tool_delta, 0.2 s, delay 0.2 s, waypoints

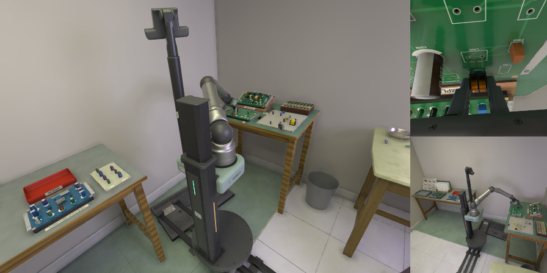R 225 575 1576, 47 70 53, -75 0 66, 23. Base. Camera 607, -4 47 88, 100 8 0

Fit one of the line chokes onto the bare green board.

R503500503500500500477 B500501500
